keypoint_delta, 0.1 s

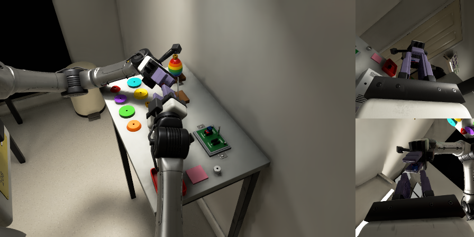R -41 483 585, -12 0 99, -70 71 -9, 26. L -38 483 649, 43 -22 -88, -67 -73 -14, 19. Base. Camera 684, 0 70 72, 100 1 0

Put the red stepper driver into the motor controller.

R497499513502500499502500500 L502502504502500503478471496 B500500500
